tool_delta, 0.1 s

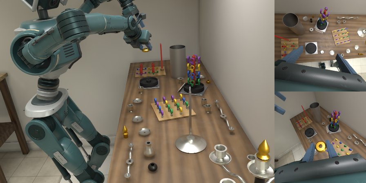R 9 311 1176, 34 68 65, 89 0 -46, 37. L -14 264 1430, 40 91 -12, -30 0 -95, 110. Base. Camera 1439, -4 41 91, 100 10 0

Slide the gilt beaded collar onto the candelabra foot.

R501499500500500500463 L499499499500500500500 B513480480
